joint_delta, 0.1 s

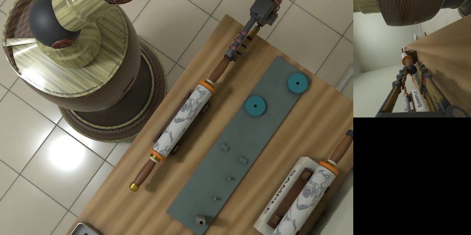R joints -53 52 30 66 -36 104 80, 422 255 65, -4 -98 -20, 15 19 -97, 27. Torso joints 245. Base. Camera 467 -99 1352, -6 7 -100, 83 56 -1

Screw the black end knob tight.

R500496502503500493504493 B500500500
